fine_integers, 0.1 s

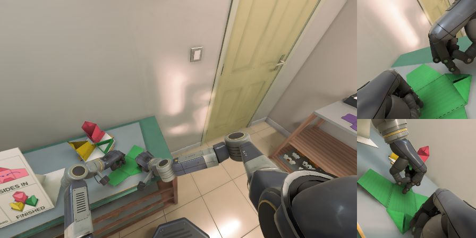R 448 109 29, 21 27 -94, 76 55 33, 0, tips 21 44 81, 18 45 123, 6 44 74, -10 40 66, -22 39 59. L 492 202 25, 16 -20 -97, -78 58 -25, 0, tips 21 -44 80, 17 -46 124, 6 -43 75, -10 -40 66, -22 -39 59. Base. Camera 111 -19 674, 70 -17 -70, -23 -97 0
44750,10901,2877,13539,27112,5244,0,2144,4375,8055,1791,4470,12288,587,4379,7438,-1014,3985,6598,-2235,3913,5950,49244,20177,2451,-13617,27457,-3879,0,2111,-4366,8037,1740,-4617,12389,592,-4344,7451,-1022,-4050,6588,-2246,-3920,5923,0,0,0

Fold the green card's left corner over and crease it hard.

44810,10829,2322,13548,27108,5231,0,2144,4412,8071,1792,4474,12289,587,4359,7481,-1016,3982,6662,-2232,3920,5950,49180,20067,1950,-13621,27526,-3801,0,2113,-4416,8024,1242,-5309,12487,569,-4379,7440,-1022,-4050,6579,-2245,-3921,5916,-5,0,1
